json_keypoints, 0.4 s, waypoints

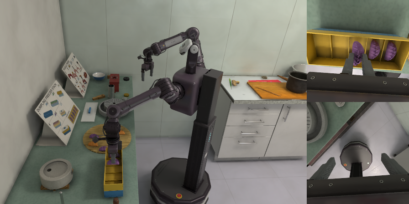R 439 -62 244, 0 0 -100, 0 -100 0, 110. L 123 726 130, 0 0 -100, 64 -77 0, 18. Base. Camera -536 1470 1055, 44 -75 -50, -84 -54 6
{"right": {"points": [439.0, -62.2, 363.5, 438.8, 2.6, 243.4, 438.8, -127.4, 243.7]}, "left": {"points": [122.9, 726.0, 249.5, 135.4, 711.2, 129.6, 111.1, 740.6, 129.5]}, "base": [0.0, 0.0, 0.000]}

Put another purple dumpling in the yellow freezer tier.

{"right": {"points": [438.8, -62.3, 363.5, 438.7, 2.5, 243.4, 438.7, -127.5, 243.7]}, "left": {"points": [121.7, 724.7, 212.9, 134.1, 709.9, 93.0, 109.8, 739.0, 92.9]}}
